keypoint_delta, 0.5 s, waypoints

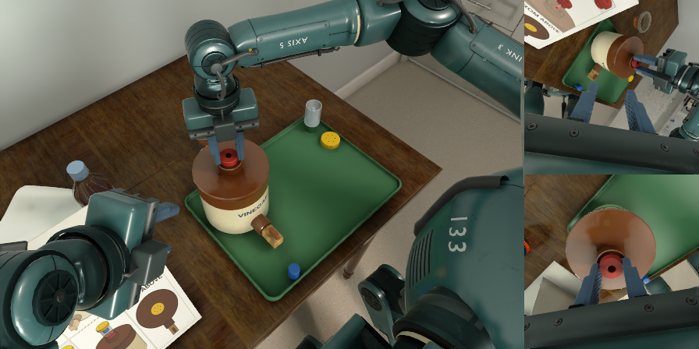R -71 517 402, 2 100 -7, 98 -1 22, 31. L -129 404 200, 20 76 62, 25 -65 72, 40. Base. Camera 707, -2 82 57, 100 2 0

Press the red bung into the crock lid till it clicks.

R506497500520499522455500479 L500500500
